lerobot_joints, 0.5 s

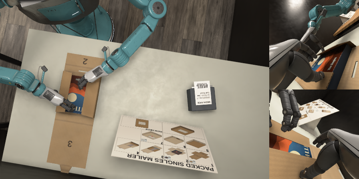R joints 81 43 -64 109 51 -54 31, 608 -97 74, 28 19 -94, 77 55 34, 84, tips 14 -5 123, 21 93 126, 4 93 125. L joints 76 43 -70 105 103 -24 -33, 545 12 64, 21 -58 -79, -27 74 -62, 45, tips 15 -17 124, 21 -77 125, 4 -77 125. Torso joints 199. Base. Camera 723 209 1160, -7 2 -100, 29 96 0
{"right_j1.pos": 80.9, "right_j2.pos": 42.7, "right_j3.pos": -64.1, "right_j4.pos": 109.0, "right_j5.pos": 50.9, "right_j6.pos": -54.0, "right_j7.pos": 31.1, "right_grip.pos": 87, "right_thumb_x.pos": 14.0, "right_thumb_y.pos": -5.3, "right_thumb_z.pos": 123.3, "right_index_x.pos": 21.1, "right_index_y.pos": 93.5, "right_index_z.pos": 125.5, "right_middle_x.pos": 4.1, "right_middle_y.pos": 93.1, "right_middle_z.pos": 125.1, "left_j1.pos": 75.7, "left_j2.pos": 43.1, "left_j3.pos": -69.7, "left_j4.pos": 104.9, "left_j5.pos": 102.9, "left_j6.pos": -24.1, "left_j7.pos": -32.8, "left_grip.pos": 47, "left_thumb_x.pos": 15.0, "left_thumb_y.pos": -17.1, "left_thumb_z.pos": 124.0, "left_index_x.pos": 21.1, "left_index_y.pos": -76.5, "left_index_z.pos": 125.4, "left_middle_x.pos": 4.4, "left_middle_y.pos": -77.0, "left_middle_z.pos": 125.1, "t1.pos": 198.8, "forward.pos": 0.0, "left.pos": 0.0, "turn_left.pos": 0.0}

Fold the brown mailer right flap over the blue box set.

{"right_j1.pos": 84.7, "right_j2.pos": 39.0, "right_j3.pos": -66.1, "right_j4.pos": 101.5, "right_j5.pos": 60.9, "right_j6.pos": -56.1, "right_j7.pos": 21.1, "right_grip.pos": 100, "right_thumb_x.pos": 17.8, "right_thumb_y.pos": -21.7, "right_thumb_z.pos": 118.9, "right_index_x.pos": 21.2, "right_index_y.pos": 105.0, "right_index_z.pos": 124.5, "right_middle_x.pos": 4.1, "right_middle_y.pos": 106.1, "right_middle_z.pos": 125.1, "left_j1.pos": 75.0, "left_j2.pos": 43.0, "left_j3.pos": -69.5, "left_j4.pos": 104.4, "left_j5.pos": 103.4, "left_j6.pos": -24.3, "left_j7.pos": -34.0, "left_grip.pos": 60, "left_thumb_x.pos": 13.0, "left_thumb_y.pos": -4.9, "left_thumb_z.pos": 124.2, "left_index_x.pos": 21.1, "left_index_y.pos": -76.5, "left_index_z.pos": 125.4, "left_middle_x.pos": 4.4, "left_middle_y.pos": -77.1, "left_middle_z.pos": 125.1, "t1.pos": 198.5, "forward.pos": 0.0, "left.pos": 0.0, "turn_left.pos": 0.0}
